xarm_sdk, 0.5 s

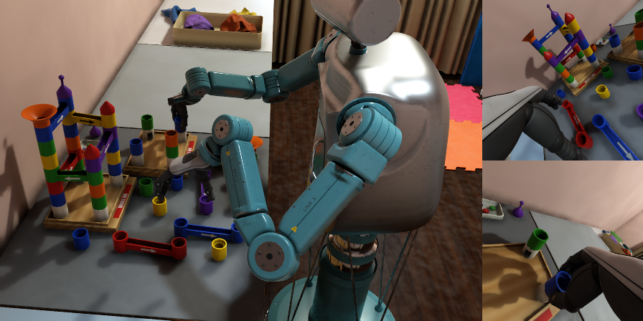R 557 -312 825, 3 2 -100, 50 -87 0, 29, tips 14 23 124, 22 68 125, 4 67 124. L 460 168 916, 0 0 -100, -100 0 0, 96, tips 15 12 123, 21 -106 124, 4 -106 125. Base. Camera 302 1092 1663, 3 -82 -57, -100 -6 4
right.set_servo_cartesian([557.0, -312.0, 825.3, -179.8, -1.8, 29.7])
right.set_gripper_position(259)
right.move_thumb(14.3, 23.1, 124.1)
right.move_index(21.9, 68.0, 125.0)
right.move_middle(4.2, 66.6, 124.1)
left.set_servo_cartesian([460.2, 167.7, 916.3, -179.8, -0.1, -90.0])
left.set_gripper_position(850)
left.move_thumb(15.2, 12.0, 123.1)
left.move_index(21.2, -105.7, 124.2)
left.move_middle(4.1, -106.2, 125.3)
base.move(0.0, 0.0, 0.0)

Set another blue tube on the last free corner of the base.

right.set_servo_cartesian([557.1, -312.4, 825.6, -179.4, -1.0, 29.8])
right.set_gripper_position(319)
right.move_thumb(14.2, 18.8, 124.2)
right.move_index(21.9, 70.7, 125.3)
right.move_middle(4.0, 70.2, 124.5)
left.set_servo_cartesian([461.8, 166.8, 916.4, -179.9, -0.1, -90.0])
